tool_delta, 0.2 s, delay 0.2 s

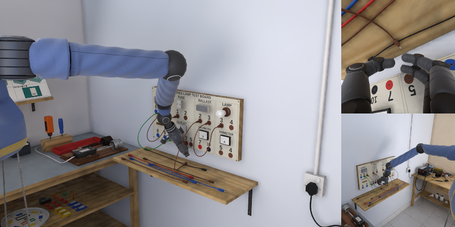R 75 677 1857, 43 85 31, -26 -21 94, 13, tips 0 -19 159, 15 17 160, -15 17 160. Base. Camera 1577, 0 24 97, 100 1 0

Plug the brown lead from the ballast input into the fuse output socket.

R509498517496501495501t500500500i500500500m500500500 B500500500
